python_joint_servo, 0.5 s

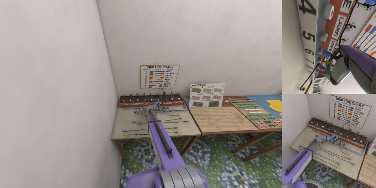R joints 5 68 139 -83 -52 28, 699 -245 74, -16 -90 -40, 98 -17 -1, 0, tips 19 36 104, 19 58 104, 7 32 69, -8 29 63, -17 31 55. Torso joints 704. Base. Camera 39 152 893, 74 -17 -64, -23 -97 0
arm.servo_j([0.089, 1.181, 0.139, -1.449, -0.906, 0.490])
arm.gripper.move(0.000)
arm.move_thumb(0.019, 0.036, 0.104)
arm.move_index(0.019, 0.058, 0.104)
arm.move_middle(0.007, 0.032, 0.069)
arm.move_ring(-0.008, 0.029, 0.063)
arm.move_little(-0.017, 0.031, 0.055)
torso.move(0.704)
base.move(0.000, 0.000, 0.000)

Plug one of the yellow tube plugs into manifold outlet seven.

arm.servo_j([0.083, 1.173, 0.140, -1.475, -0.921, 0.496])
arm.move_thumb(0.019, 0.046, 0.096)
arm.move_index(0.021, 0.048, 0.098)
arm.move_ring(-0.008, 0.029, 0.062)
arm.move_little(-0.017, 0.031, 0.056)
